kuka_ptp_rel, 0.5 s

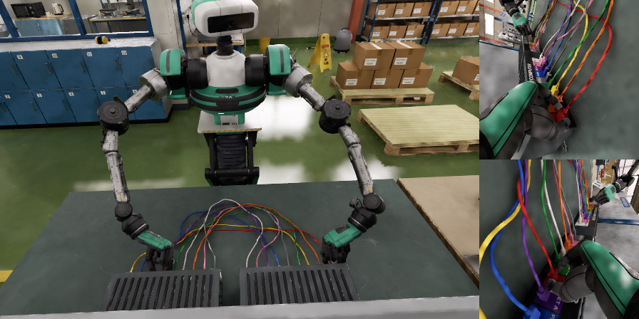R joints 79 40 -116 61 -4 25 21, 632 -216 49, 71 4 -70, -12 99 -6, 9, tips 21 29 124, 16 62 125, 7 45 63, -10 42 56, -22 41 51. L joints 69 39 -94 35 -32 54 44, 625 318 50, 51 -3 -86, 5 100 -1, 9, tips 19 -33 124, 15 -70 126, 6 -45 63, -10 -43 56, -22 -42 51. Torso joints 338. Base. Camera 1079 38 795, -81 0 -59, 2 100 -3

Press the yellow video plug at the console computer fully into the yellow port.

R: PTP_REL {A1 6.20, A2 6.62, A3 -3.88, A4 12.64, A5 -2.38, A6 -4.55, A7 3.28}
R: GRIP(10.8)
R: SET_thumb({thumb_x -3.6, thumb_y -1.8, thumb_z 0.4})
R: SET_middle({middle_x 0.0, middle_y -1.7, middle_z 7.3})
R: SET_ring({ring_x 0.8, ring_y -3.0, ring_z 4.9})
R: SET_little({little_x 0.5, little_y -2.6, little_z 4.1})
L: PTP_REL {A1 3.55, A2 10.58, A3 -2.38, A4 18.14, A5 -3.33, A6 -5.46, A7 6.70}
L: GRIP(9.7)
L: SET_thumb({thumb_x -2.7, thumb_y 3.0, thumb_z 0.5})
L: SET_index({index_x -0.2, index_y 1.0, index_z -0.3})
L: SET_middle({middle_x 0.0, middle_y 1.2, middle_z 7.2})
L: SET_ring({ring_x 0.4, ring_y 2.2, ring_z 4.2})
L: SET_little({little_x 0.6, little_y 2.6, little_z 3.6})
SET_base({forward -0.4, left 0.2, turn_left 0.02})
